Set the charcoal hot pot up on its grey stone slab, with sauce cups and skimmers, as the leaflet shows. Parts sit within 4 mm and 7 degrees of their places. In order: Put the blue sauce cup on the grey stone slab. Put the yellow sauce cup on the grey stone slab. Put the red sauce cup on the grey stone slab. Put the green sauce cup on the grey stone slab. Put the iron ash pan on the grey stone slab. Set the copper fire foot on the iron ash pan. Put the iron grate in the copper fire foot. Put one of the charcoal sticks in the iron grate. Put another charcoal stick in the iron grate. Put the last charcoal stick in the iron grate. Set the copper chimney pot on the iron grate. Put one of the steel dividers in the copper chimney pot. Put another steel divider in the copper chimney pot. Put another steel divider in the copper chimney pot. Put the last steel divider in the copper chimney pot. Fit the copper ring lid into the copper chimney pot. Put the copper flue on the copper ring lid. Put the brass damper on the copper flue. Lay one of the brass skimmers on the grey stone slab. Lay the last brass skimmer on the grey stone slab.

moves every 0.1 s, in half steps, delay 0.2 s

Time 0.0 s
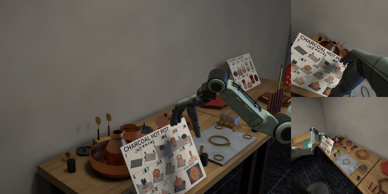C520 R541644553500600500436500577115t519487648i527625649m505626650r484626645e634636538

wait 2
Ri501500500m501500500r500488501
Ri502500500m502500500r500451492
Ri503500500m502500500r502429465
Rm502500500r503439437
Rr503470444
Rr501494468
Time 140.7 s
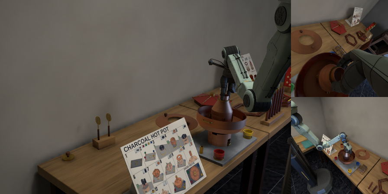C520 R608650667487596474543529585054t521521649i531594650m509594650r486552568e620621577

R500500497
R501500498
R503498502
R504494505
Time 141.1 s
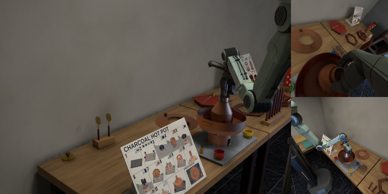C520 R608653667487596474543529585054t521521649i531594650m509594650r486552568e620621575

R504490505
R505490503
R503492500503500500500
R497492493504500498500
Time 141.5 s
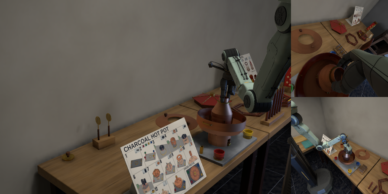C520 R609653668487596474543530585054t520521649i531594650m509594650r486552568e621621576

R495494489505500496500
R495496489507500497500
R497496490
R497494490503500500500
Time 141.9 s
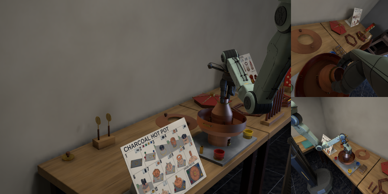C520 R608654667489597477544525586054t520521649i531594650m509594650r486552568e620623573

R497496490504500498500t500525495
R497500493
R498500496
R500500497
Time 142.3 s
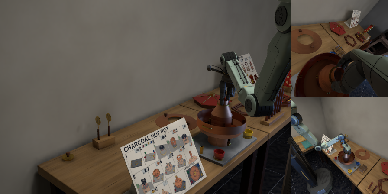C520 R607656665490597480544523587054t520521649i531594650m509594650r486552568e620624570

hold
hold
R500494497
R500490497
R501488498500496500500
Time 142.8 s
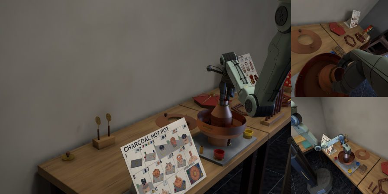C520 R607656665490597480544523587054t520521649i531594650m509594650r486552568e620624570

R501486498
hold
R500490500
R500494500
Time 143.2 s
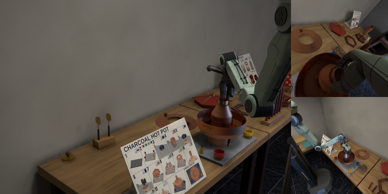C520 R607655665491597479543523588054t520521649i531594650m509594650r486552568e620624570

R500496500
R501498498
R501500498
R501502498
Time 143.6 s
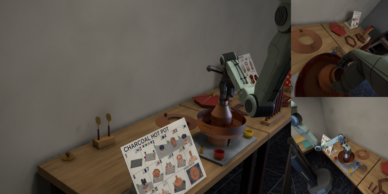C520 R607656665491597480543522588054t520521649i531594650m509594650r486552568e620624570

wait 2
R500508497t501513498i499493499m500493498
Rt499500500i500499500m500499500
R500506497t500499500i500501500m500501500
Ri500501500
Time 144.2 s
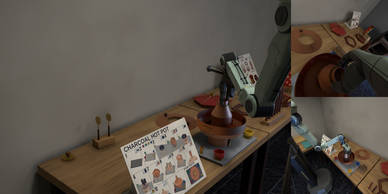C520 R607656665491598480543522588055t520520649i531594650m509594649r486552568e620624569

Rt500499500i500501500m500501500
Ri500502500m500501500
Rt500495500i500505500m500505500r500500501
Rt500490500i500510500m500510500r500498505
Rt500486499i499513500m499512500r500497508
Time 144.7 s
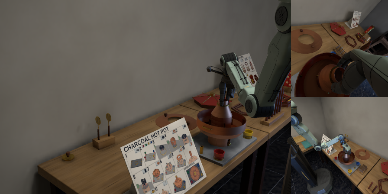C520 R607656665491597480543523588060t519517649i531597650m509597650r486552568e620624569

R500498500t500492500i500507500m499507500r500497508
R500490500t500498500i500501500m500501500r500499506
R500478500i500497500m500498500r500500504
R500466500r500500503
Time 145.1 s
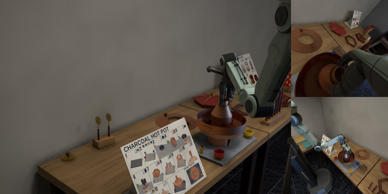C520 R607655665490597479543523588081t519506649i531607650m508606650r487548577e620624569

R500460500
R500464500
R500474500
R500488500
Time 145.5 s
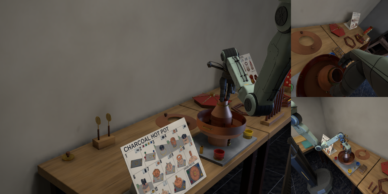C520 R607648665490597480543522588079t519507649i530605650m508605650r487548579e620623572

hold
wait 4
R500500503
hold
R500500500
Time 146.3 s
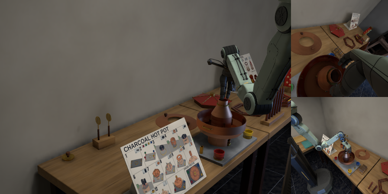C520 R607647665490597479543523588079t519507649i530605650m508605650r487548580e620622573

hold
hold
R515486496503510500500t500503500i500496500m500497500
R532474493504522498500t500506500i500493500m500493500
R558484487504532498500t500510500i500490500m500490500
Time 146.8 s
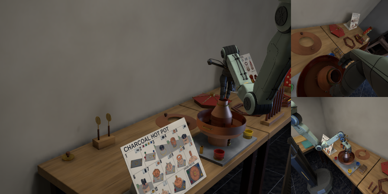C520 R607647665490597480543523587079t519507649i530605650m508605650r487548580e620622573

R580504484505540496500t500511500i500489500m500489500
R596518480503548495500t500511500i500489500m500489500
R604524478505552493500t500510500i500489500m500489500
R607530478506552492500t500509500i500489500m500489500
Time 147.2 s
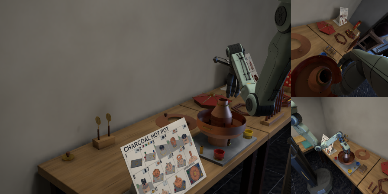C520 R621645662488598486565518573056t519518649i530593650m508594650r487548580e623624569

R604530478504552491500t500509500i500489500m500489500
R604532478504554491500t500510500i500495500m500490500
R600540481503554490500t500510500i500495500m500495500
R584560482501552491500t500504500i500496500m500497500
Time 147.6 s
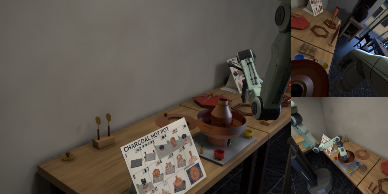C520 R647652657489599496592512537029t520530649i530579650m508579650r487548580e628626565

R567578486501552491500i500499500
R546590491500550490500t500505498i500497499m500496499r500500499
R528592495500546490500t500502500i500499500m500499500r500500501
R514584498500540490500t500504499i500498499m500499499r500500499
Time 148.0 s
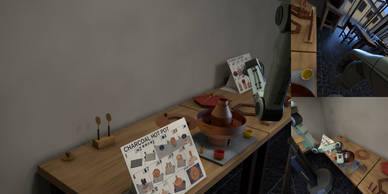C520 R662665654493600500600507504022t520535649i530576650m508576650r487548580e630625566

R506572499499534492500t501507498i500496499m500497499r500500497
R503554500499528494500t500499500i500500501m500501500r500500501
R501540498500520497500i500501501r500500501
R500520500501510498500
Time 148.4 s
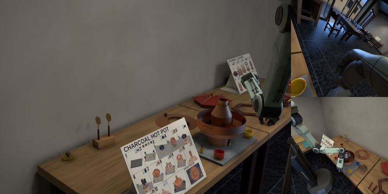C520 R665683653499600500597501475012t520542647i531573649m508573649r487548578e630623572

R498506499i500501500m500501501
hold
hold
B501500500
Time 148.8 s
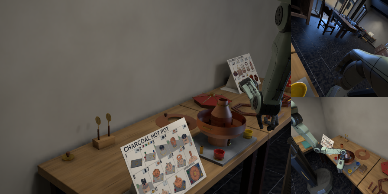C520 R665687653500600500595500468018t520537648i531575650m508575650r487548580e630623573

B507500494
B519500482
B533499466
R498504506 B543498452
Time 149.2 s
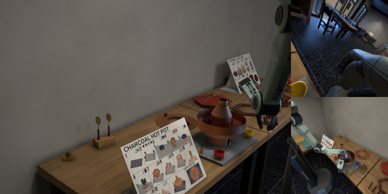C520 R664686656500600501595500468019t520537648i531575650m508575650r487548580e628623576

B548497447
R503502502 B550496447
B546496451
B538497461
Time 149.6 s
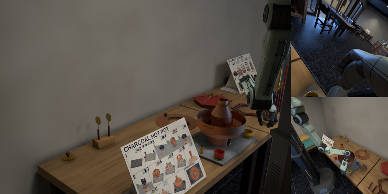C520 R672687669500600500590500457019t520537648i531575650m508575650r487548580e627623595

R499498497 B526497473
B513498486
R499498497 B508498503
B514498520
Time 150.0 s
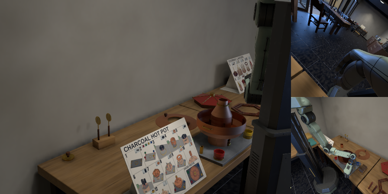C520 R681687677500600500585500448019t520537648i531575650m508575650r487548580e629623607

R498498499500500500500 B525499534
R494504508 B535500546
B542500553
R495502504 B545500556
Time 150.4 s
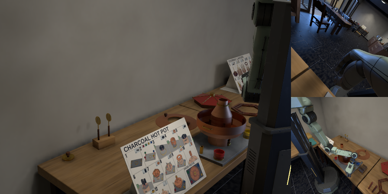C520 R670686687500600501589501454019t520537648i531575650m508575650r487548580e621623616

B544501558
B540501554
R499498497 B533500544
B524500533
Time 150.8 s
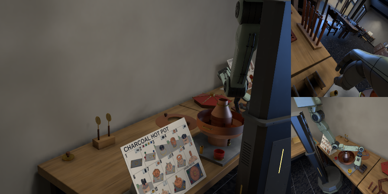C520 R640687712500600500595500469019t520537648i531575650m508575650r487548580e604622633

B513499521
R505498497
hold
hold
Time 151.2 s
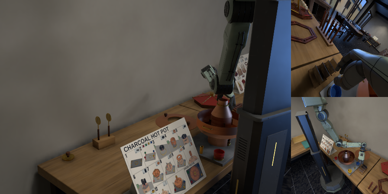C520 R624687722501600500597499476019t520537648i531575650m508575650r487548580e597622638

R500500500
hold
hold
hold
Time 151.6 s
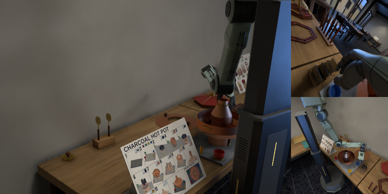C520 R625687721500600500597500476019t520537648i531575650m508575650r487548580e597623638

R504498498500502500500 B500500500
R518502497500512497500
R535508496498524496500
R551512496498534496500
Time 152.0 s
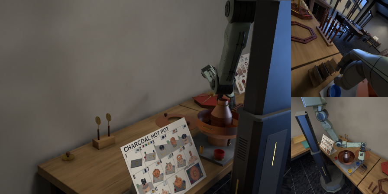C520 R627687720501600500596499472019t520537648i531575650m508575650r487548580e597622639

R561516494497542495500
R561516494497542495500
R554516496497536495500
R542514497498528496500
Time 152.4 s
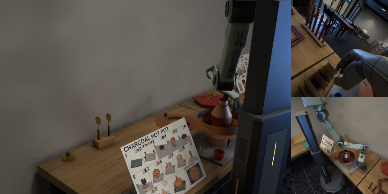C520 R638690719504600498586496449019t520537648i531575650m508575650r487548580e602617650

R529510496498522496500
R515504497498512499500
hold
hold
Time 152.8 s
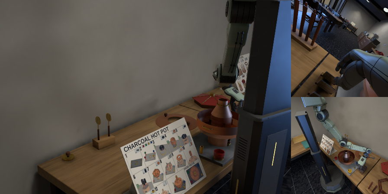C520 R646693718506600495574492433019t520537648i531575650m508575650r487548580e606612657

hold
R497518500t500502501i500496500m500496500
R497536500500498500500t500504501i500495500m500495500
R497540500500496500500i500494500m500494500
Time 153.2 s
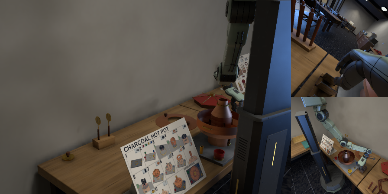C520 R646693718505600495574493433019t520537648i531575650m508575650r487548580e606611658

R499534502t500506500i500494500m500494500
R500524500t500506500i500494500m500494500
R500514500t500506500i500494500m500494500
R498508499t500506500i500494500m500495500
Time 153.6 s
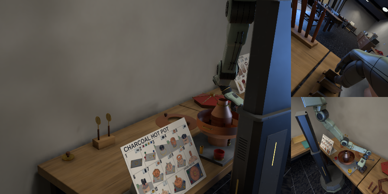C520 R646701718506600495575492434006t520542649i531568650m508568650r487548580e606608662

Rt500505498i499497499m500498499
R500500500t501515494i498493497m499494496r500500497
Rt502525489i497489494m499490493r500500496
Rt503527488i497488494m499488493
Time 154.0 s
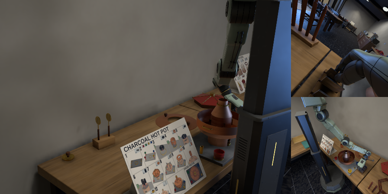C520 R646703718505600495575493434000t520546649i530564650m508564650r487548579e606608662

Rt503526489i497487494m499488494r500500497
Rr500500497
Rr500500497
R500496500t503525490r500501497
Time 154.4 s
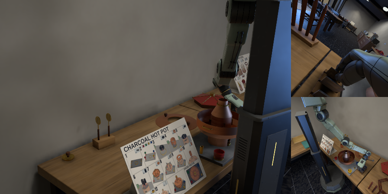C520 R646703718505600495575493434000t520548648i530564650m508564649r487548575e606608662

R500476500r500501497
R500454500498498499500
R500444500498490499500r500501497
R498444499500480500500
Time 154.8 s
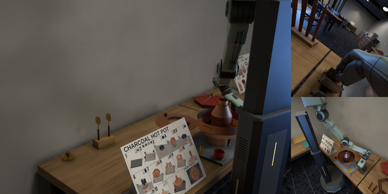C520 R646699718506600495575493434000t519548648i530564650m508564649r487549571e606611659

R498446496500474500500
R498448496500466500500r500501498
R500448497500460500500
R500446494500456500500
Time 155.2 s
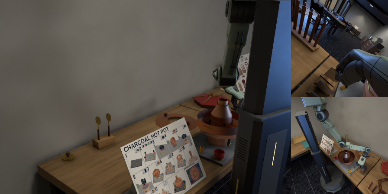C520 R646687718506600496585493447000t519548648i530564650m508564650r487550569e603618647

R498442493501452498500
R496438489500450497500
R495436485498448499500
R496436480500446500500
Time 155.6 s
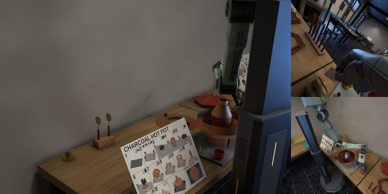C520 R645673717508600499598492484000t519548648i530564650m508564650r486551567e601625633

R495438472501446498500
R491448461501446498500
R488462450500446500500
R487476441500446500500
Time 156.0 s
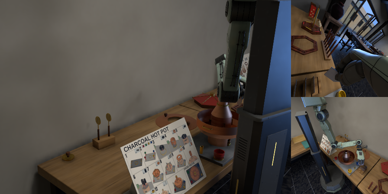C520 R644660712508600502598492520000t519548648i530564650m508564650r486551567e600629616

R486490436500446500500
R485498432502446501500
R485500432502446501500
R485500435500448500500
